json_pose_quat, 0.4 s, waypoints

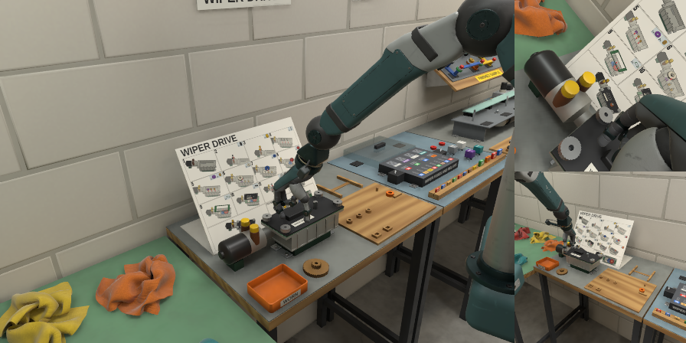R 109 604 975, -3 -21 -98, 11 97 -21, 41, tips 15 9 124, 15 85 126, 6 44 75. Base. Camera -611 208 1472, 75 52 -41, 56 -83 -4
{"arm": {"position": [0.109, 0.604, 0.975], "rotation": [0.008, -0.057, -0.993, 0.104], "gripper": 0.041, "thumb": [0.015, 0.009, 0.124], "index": [0.015, 0.085, 0.126], "middle": [0.006, 0.044, 0.075]}, "base": [0.000, 0.000, 0.000]}

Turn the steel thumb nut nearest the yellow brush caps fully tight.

{"arm": {"position": [0.097, 0.646, 0.994], "rotation": [0.005, -0.042, -0.994, 0.103], "gripper": 0.036, "thumb": [0.015, 0.013, 0.124], "index": [0.015, 0.083, 0.126], "middle": [0.006, 0.043, 0.075]}}
